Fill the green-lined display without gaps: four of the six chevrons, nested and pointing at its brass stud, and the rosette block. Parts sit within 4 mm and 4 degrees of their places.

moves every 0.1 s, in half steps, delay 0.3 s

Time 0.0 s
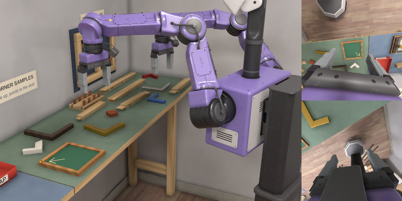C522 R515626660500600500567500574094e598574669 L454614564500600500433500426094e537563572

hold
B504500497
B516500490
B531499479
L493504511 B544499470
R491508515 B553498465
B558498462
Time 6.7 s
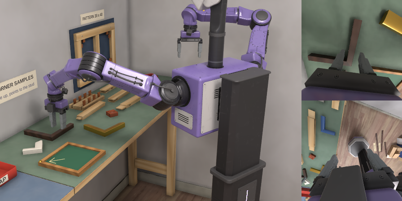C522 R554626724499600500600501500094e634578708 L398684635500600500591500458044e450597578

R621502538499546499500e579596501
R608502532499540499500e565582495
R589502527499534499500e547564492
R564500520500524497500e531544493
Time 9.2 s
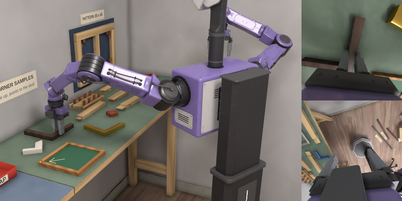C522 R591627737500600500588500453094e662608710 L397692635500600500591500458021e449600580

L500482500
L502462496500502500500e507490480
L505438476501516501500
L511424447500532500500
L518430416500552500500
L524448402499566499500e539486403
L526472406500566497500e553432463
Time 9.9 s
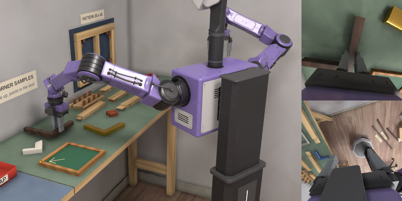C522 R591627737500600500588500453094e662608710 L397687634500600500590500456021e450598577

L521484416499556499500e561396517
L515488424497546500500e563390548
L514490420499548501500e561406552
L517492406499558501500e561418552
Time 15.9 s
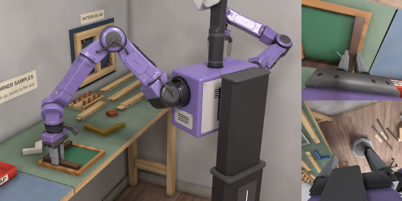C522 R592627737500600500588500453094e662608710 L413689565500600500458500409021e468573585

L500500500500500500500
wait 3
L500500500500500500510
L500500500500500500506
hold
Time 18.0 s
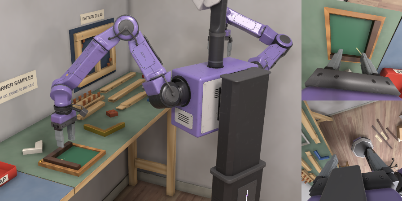C522 R592627737500600500588500453094e662608710 L419676584500600500453500412056e481565598

L550502633500512500500e548502559
L550504633501512499500e547506557
L548506632501512499500e541510554
L548510630501510499500
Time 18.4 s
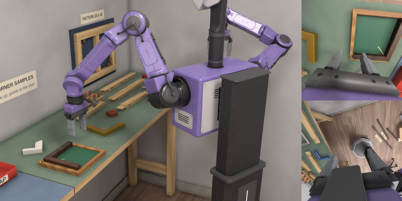C522 R591627737500600500588500453094e662608710 L427675605500600500447499415056e489564607

L544516622501510499500
L536526599501508499500e507514531
L526536576
L515540546
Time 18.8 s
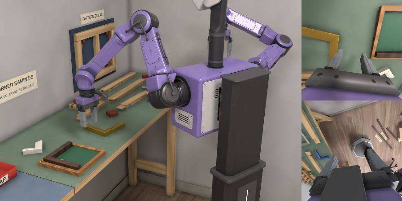C522 R592627737500600500588500453094e662608710 L435676627500600499442499419056e497565617

L506536522
L501524507
hold
L500504500501502501500
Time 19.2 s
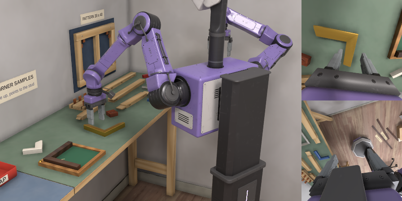C522 R592627737500600500588500453094e662608710 L440681642500600499439499421056e497568623

hold
hold
L500498500500500500500
L500506500
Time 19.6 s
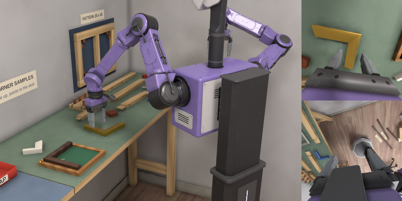C522 R591627737500600500588500453094e662608710 L440684642500600500439500421056e496569624

L500520500500502500500
L500532500
L499536501
L499532499500500500492
L499522499
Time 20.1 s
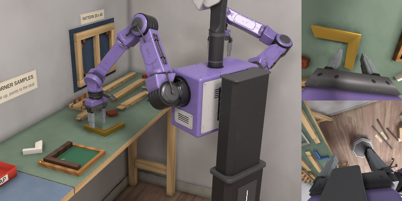C522 R592627737500600500588500453094e662608710 L440685642500600500438500421056e495569624

L500514500
hold
hold
hold
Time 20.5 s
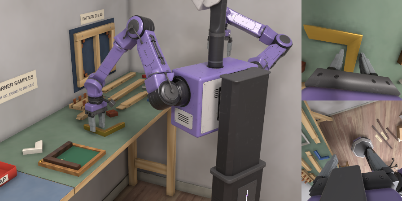C522 R591627737500600500588500453094e662608710 L440691642500600500438500422048e492571625

L501500499500500500474
hold
hold
L500500500
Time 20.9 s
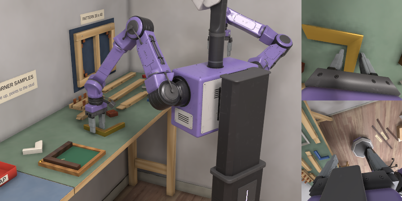C522 R592627737500600500588500453094e662608710 L440692643500600500438500422048e491572626

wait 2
L499482499
L497462494500504500500
L490438477500516500500
L481424452500532500500
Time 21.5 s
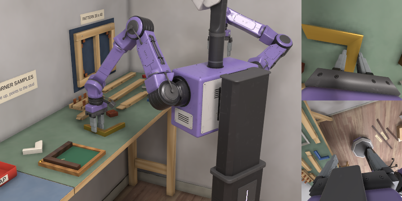C522 R592627737500600500588500453094e662608710 L440692643500600500438500422033e491572626

L468430423500550500500
L459446399499564499500e483468418
L454468387499572499500e469478415
L450482383499576499500
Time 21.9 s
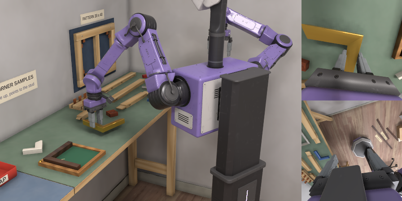C522 R592627737500600500588500453094e662608710 L439683640499600500432500427033e494568621

L452492382500578500500
L452496382499578501500e460498415
L452502382499578501500e466504436
L450504383499578501500e469510458
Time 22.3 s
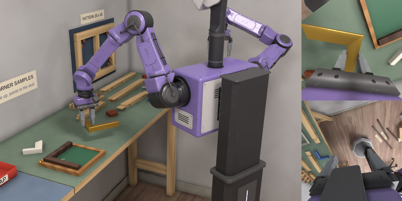C522 R591627737500600500588500453094e662608710 L432676622500600500409500458033e490563606

L453508386499576501500e468514467
L455510395499570501500e467514470
L463518412499558501500e466516477
L471526432499544501500e465520488
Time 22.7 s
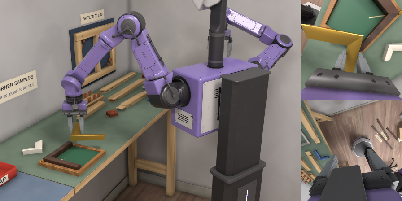C522 R592627736500600500588500453094e662608710 L424676602500600501400500503033e484563593

L482530460499528501500e470518500
L492530480e477516510
L497520494
hold
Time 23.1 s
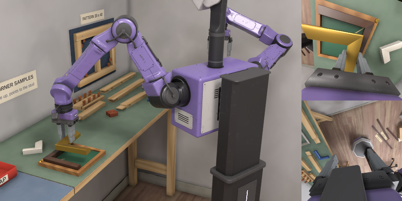C522 R591627736500600500588500453094e662608710 L417678587500600501407500537033e478566588

hold
hold
hold
hold
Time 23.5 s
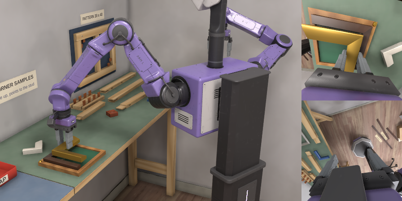C522 R591627737500600500588500453094e662608710 L416682585500600500410500543033e475568590

L500506500
L499512501500498500500
L497518500
L497520500
L497516500501500501500
L496510498503500506500
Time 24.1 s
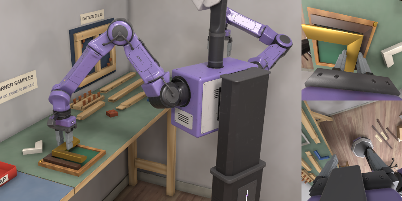C522 R592627737500600500588500453094e662608710 L416683584500600500410500543033e475568590

L497506497504500510500
L500504497505500512500
L501502499
hold
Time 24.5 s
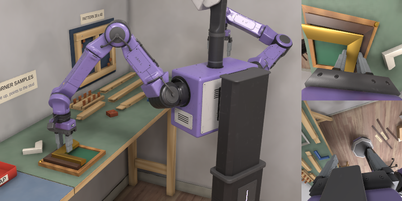C522 R591627737500600500588500453094e662608710 L416686584499600501409499542033e473569589

hold
hold
L500500500500500500510
L500500500500500500506
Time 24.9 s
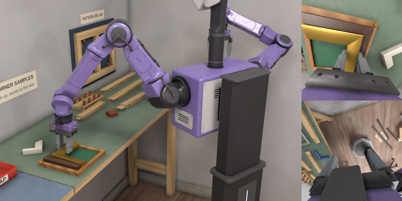C522 R592627737500600500588500453094e662608710 L416687584494600503410493542033e474569587

hold
hold
hold
hold
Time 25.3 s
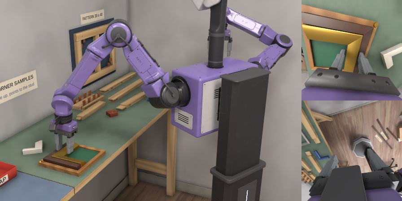C522 R592627737500600500588500453094e662608710 L415687584494600503410493542039e474569587

L501478499e514490512
L501454499e529480525
L500424500e546472545
L501408501e554474559
L503414500497500494500e542486567
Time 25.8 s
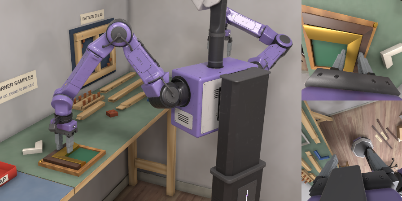C522 R591627736500600500588500453094e662608710 L415685584494600503410493542039e474568587

L503434500494500487500e522500563
L501462499e505506544
hold
hold
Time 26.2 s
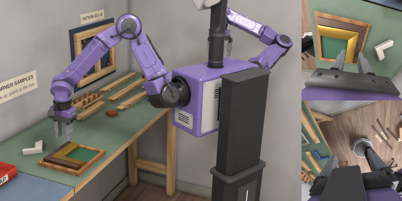C522 R592627737500600500588500453094e662608711 L416671584495600502410495542039e482564596

hold
hold
hold
L500500503
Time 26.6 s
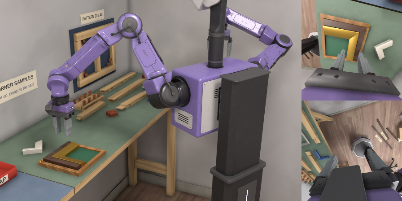C522 R591627737500600500588500453094e662608710 L416668584500600500409500542039e483565601

L497500508499504499500
L492498524496510498500
L487496542492518497500
L481494566489526497500e497510527
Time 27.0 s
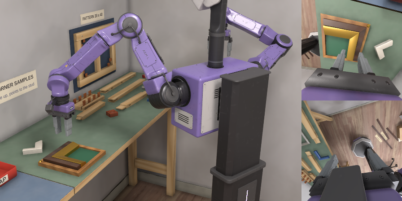C522 R591627737500600500588500453094e662608710 L416668584500600500409500542039e483565601

L480496588486536497500e497512535
L481498612483544496500e497516544
L485502635482552495500e496522552
L494508660479556495500e497528559
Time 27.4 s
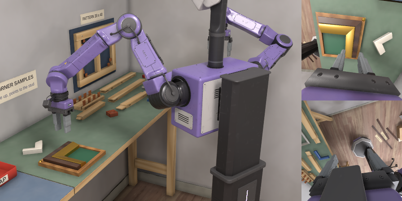C522 R592627737500600500588500453094e662608710 L414667592501600495415504552039e482566604

L506514681476562495500e498532566
L523520701476566495500e500538571
L545528716478570496500e502542574
L570534728480572496500e506548575
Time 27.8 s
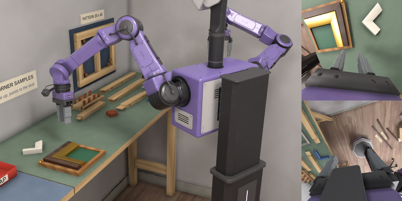C522 R591627736500600500588500453094e662608710 L411668615501599483434513574039e482569613

L597538734485574498500e511552574
L623542737489572497500e514558574
L649540732494570497500e516560572
L671536720499564496500e520562566
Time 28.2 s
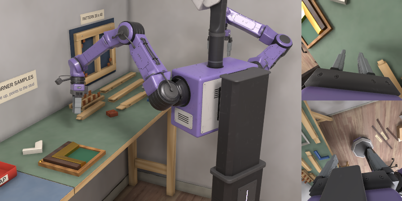C522 R591627737500600500588500453094e662608710 L418672651494595470469526591039e482576625

L687528706506560495500e523562561
L697518686512552492500e524562556
L699508665516546491500e527560551
L693496644519538488500e528558545
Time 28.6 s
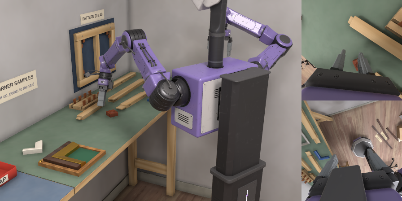C522 R591627737500600500588500453094e662608710 L443679689484594470507531595039e485586638

L683486623519530485500e527556538
L666478603519522482500e525552534
L646474583519514483500e523546528
L624472568518508481500e522542524
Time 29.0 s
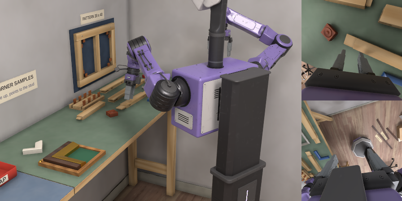C522 R592627737500600500588500453094e662608710 L475680717482597483533523592039e489597647

L602472553516504482500e518534519
L582474542512502484500e516532515
L564478531509500486500e514528512
L546482523506498489500e512522508
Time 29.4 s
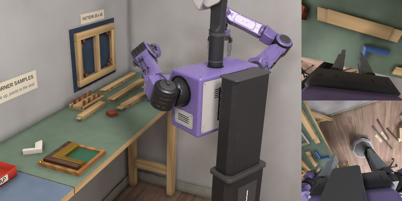C522 R592627737500600500588500453094e662608711 L500676731491599494542510590039e494605652

L530488516506498492500
L517494509
L508498503
hold
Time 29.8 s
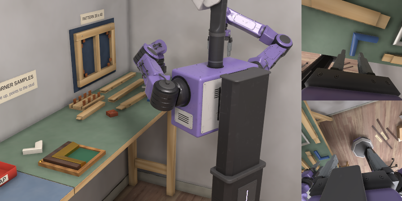C522 R592627737500600500588500453094e662608711 L510672737498600499543502590039e497610655

hold
hold
L500516500499500499509
L500532500
L501552499
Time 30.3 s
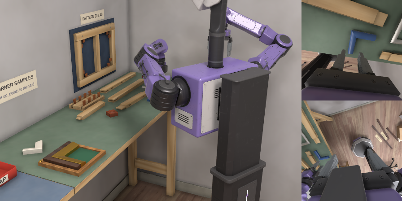C522 R592627737500600500588500453094e662608711 L512672738500600500542500591039e497611655

L500558500
L499554499
L500542500
hold
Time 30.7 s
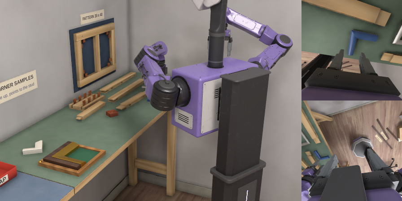C522 R592627737500600500588500453094e662608711 L512676738500600500542500591048e497613655

L500512500
hold
hold
hold
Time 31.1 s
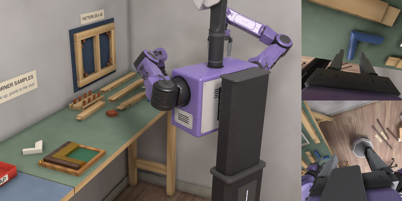C522 R592627737500600500588500453094e662608710 L512684738500600499542500591048e497616656

L497514500
L494528500
L494538500
L496536501500500500492
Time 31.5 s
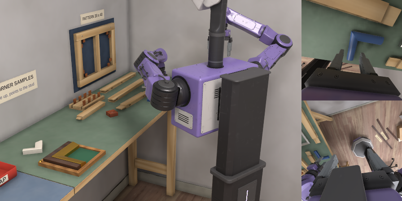C522 R592627737500600500588500453094e662608710 L512684738500600500542500591048e497616656

L499528501
L499518501
hold
L499504499
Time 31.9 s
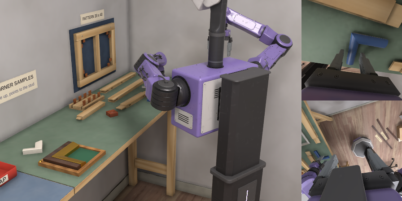C522 R591627737500600500588500453094e662608710 L511690738500600499542500591040e497619657

hold
L500500500501500501474
hold
hold
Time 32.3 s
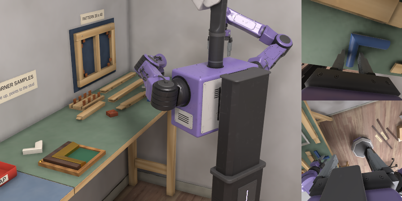C522 R592627737500600500588500453094e662608711 L511692738500600500542500591040e497620657

hold
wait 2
L499482499
L496462496
L481436479e460454480
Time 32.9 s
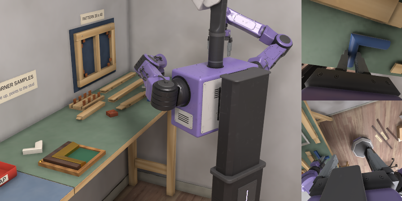C522 R592627737500600500588500453094e662608711 L511692738500600500542500591025e497620657

L464424460
L442428434
L426444413499500499500
L417464400
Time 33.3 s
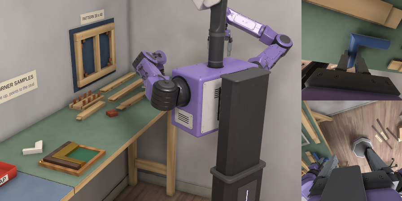C522 R592627737500600500588500453094e662608711 L509685736499600500542500591025e495616656

L413478393
L415488388e404460403
L416496384
L418498383
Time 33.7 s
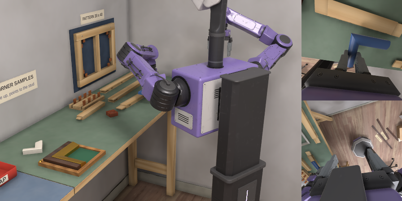C522 R591627737500600500588500453094e662608710 L497676723500600501542499591025e479603645

L419500382
L424500380
L426502380e440498381
L429502378e446506376
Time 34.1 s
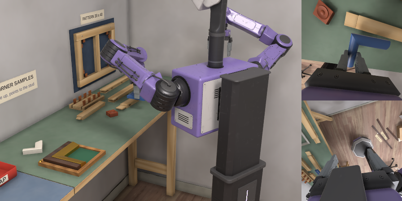C522 R591627737500600500588500453094e662608710 L483675704500600501542499591025e464597628

L428502376e454514372
L432500375e462520367
L434502374
L437502374
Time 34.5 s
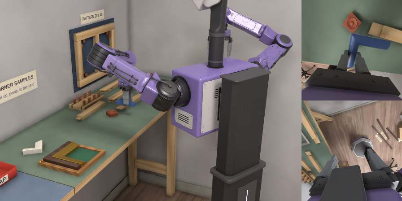C522 R592627737500600500588500453094e662608710 L471675684500600501542499591025e454595608

L438502372
L442502371
L444502370
L448502369
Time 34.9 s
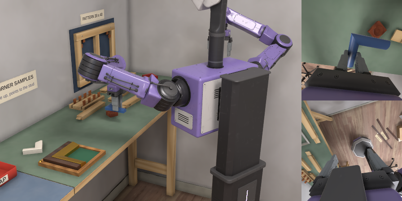C522 R592627737500600500588500453094e662608710 L460675663500600501542499591025e448600585

L451502369
L454502369e549680385
L455502370e565678408
L455504368e580650424
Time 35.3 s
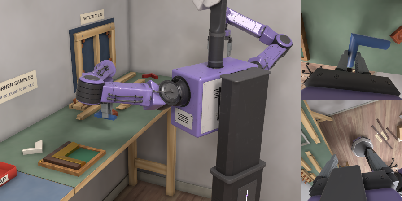C522 R591627737500600500588500453094e662608710 L451675641500600501542499591025e449613560

L455504365e587608432
L458504362e593564426
L460502361e593530426
L461502359e592508429
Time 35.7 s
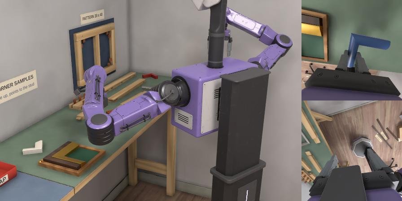C522 R591627737500600500588500453094e662608710 L444675620500600502542498591025e459643542

L464504360e592496435
L468508364e589490443
L472512371e583486452
L477520391e570490464
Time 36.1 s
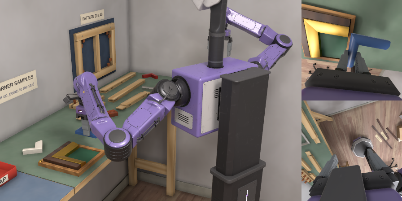C522 R592627737500600500588500453094e662608711 L437676597500600501542499591025e475652531

L483528416e556498476
L490532450e537504488
L494532476e522506494
L499522493500500500500e511504498
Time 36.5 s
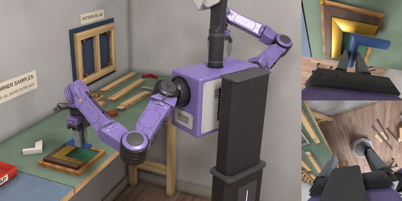C522 R592627736500600500588500453094e662608711 L433678577500600500542500591025e489651523

hold
L500502500
hold
hold
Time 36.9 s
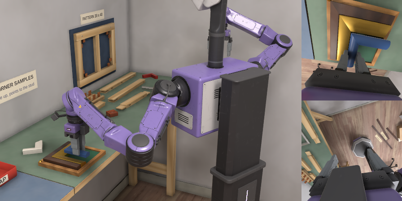C522 R591627737500600500588500453094e662608711 L432683572500600500542500591025e494651521

L501508501
L501514501
L503520500
L501522501
L499518499499498501500
